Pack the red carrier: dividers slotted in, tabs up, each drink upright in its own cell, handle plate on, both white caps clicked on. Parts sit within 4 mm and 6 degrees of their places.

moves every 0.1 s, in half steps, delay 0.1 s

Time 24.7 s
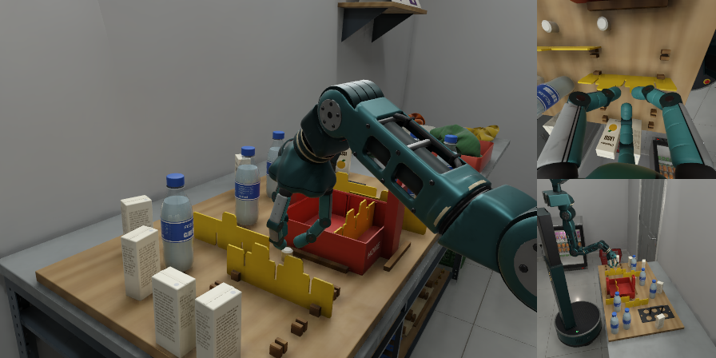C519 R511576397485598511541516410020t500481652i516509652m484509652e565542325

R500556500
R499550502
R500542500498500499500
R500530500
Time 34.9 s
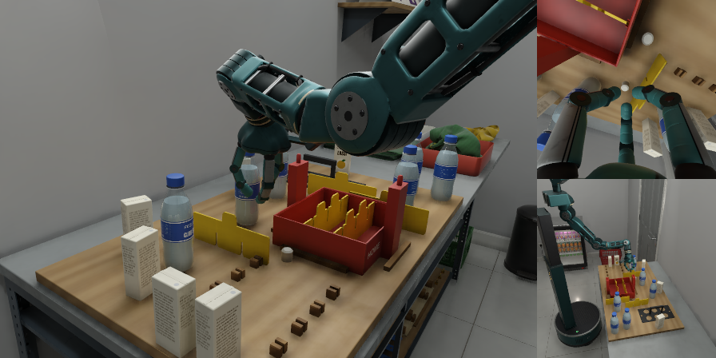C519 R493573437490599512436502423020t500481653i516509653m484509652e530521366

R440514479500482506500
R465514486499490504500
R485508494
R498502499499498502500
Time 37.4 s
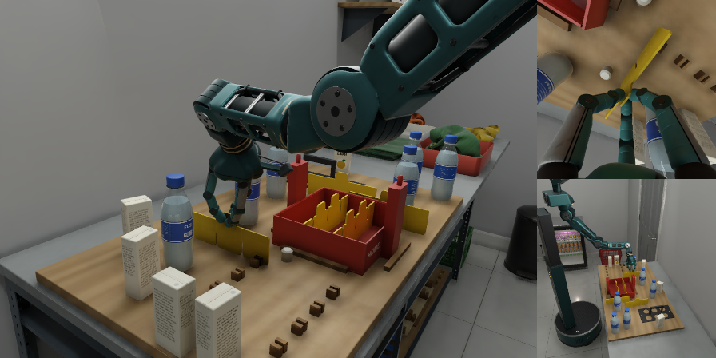C519 R484585433485598510444500417005t500488654i509505654m491505653e527520365

Rt500515492i483490488m516491489
Rt500527483i470482475m528484476
Rt500534475i463478462m536479463
Rt500533476i465479465m534480466
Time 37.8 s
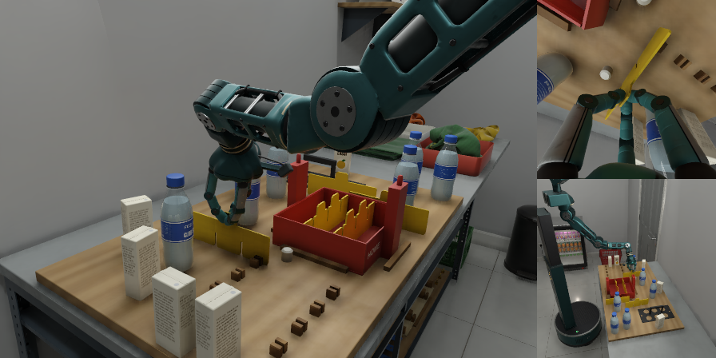C519 R483585433485598510444500417000t500490652i505503651m494503651e527520365

R500490500m535480464
R502474501t500532477i465480464m534480465
R514460501
R536450501
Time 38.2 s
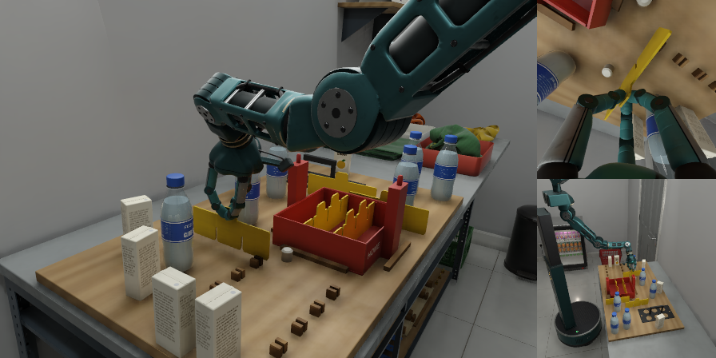C519 R484581434485598510444500417000t500490652i505503651m495503651e527520365

R559448502501498498500
R578452504
R588460504501500498500
R592464506
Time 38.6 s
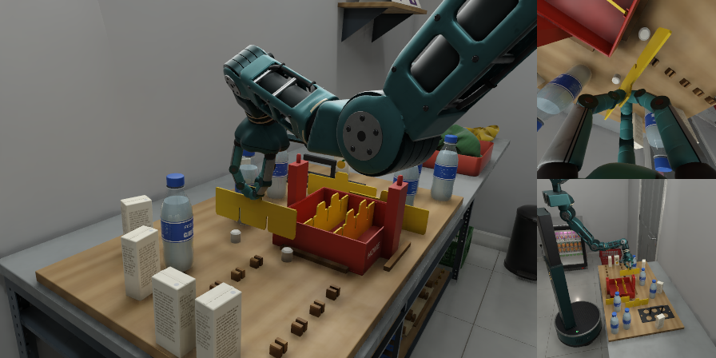C519 R500569434486598511445501417000t500490652i505503651m495503651e537527362

R592468506503502499500
R592474506
R594482507501502498500
R592486506501502498500
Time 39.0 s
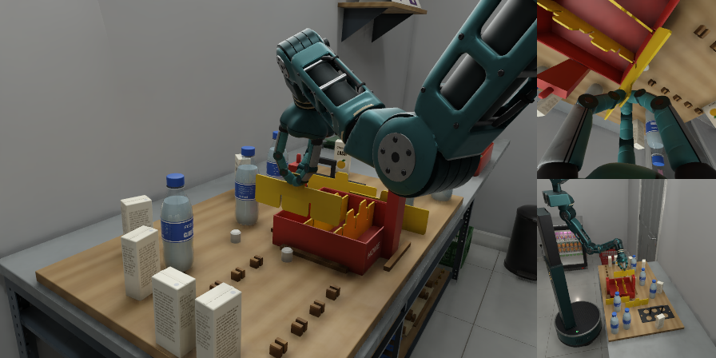C519 R518564436486598512444503417000t500490652i505503651m495503651e545531360

R574498503501502498500
R546516503
R523524502501502498500
hold
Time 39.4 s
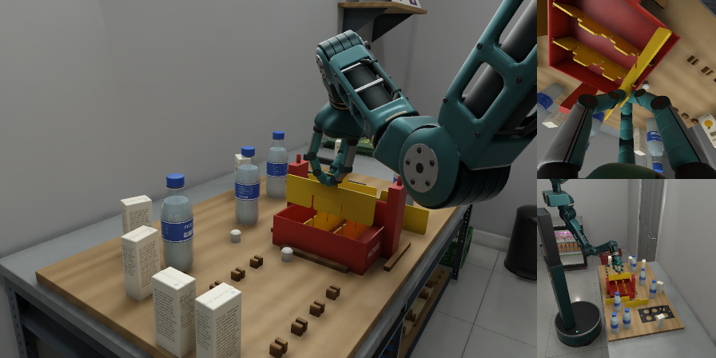C519 R532566437487598513443503418000t500490652i505503651m495503651e552533358

R500504500
hold
hold
hold
R503502499500498506500
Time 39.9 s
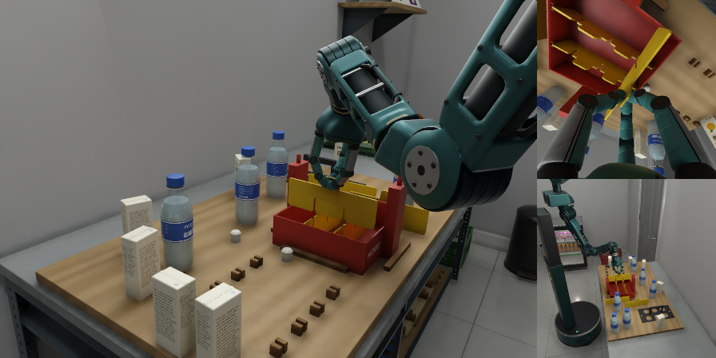C519 R532566437488598513442504418000t500490652i505503651m495503651e552534357

R504506500498498512500
R503514499499498508500
R502518501
R501514498
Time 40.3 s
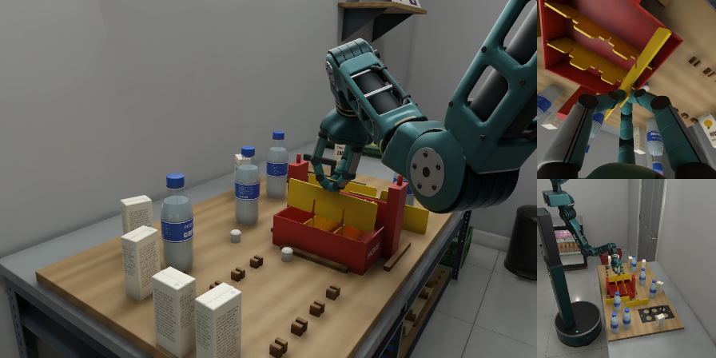C519 R533569437482598512443500418000t500490652i505503651m495503651e554534356

R501508498
R503506499
R503506497
R500508500498500499500
